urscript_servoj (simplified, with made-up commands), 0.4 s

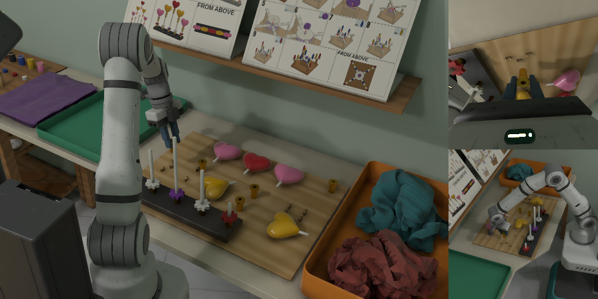R joints -22 26 103 -14 60 134, 531 142 883, -5 -26 -97, 97 -23 1, 26. Torso joints 391. Base. Camera -497 -480 1685, 75 33 -57, 41 -91 2
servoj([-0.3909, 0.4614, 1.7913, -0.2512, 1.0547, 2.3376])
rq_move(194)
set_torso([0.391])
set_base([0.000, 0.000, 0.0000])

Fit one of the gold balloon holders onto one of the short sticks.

servoj([-0.5214, 0.2870, 1.9277, -0.1921, 1.1380, 2.5188])
rq_move(253)
set_base([0.000, 0.000, -0.0001])
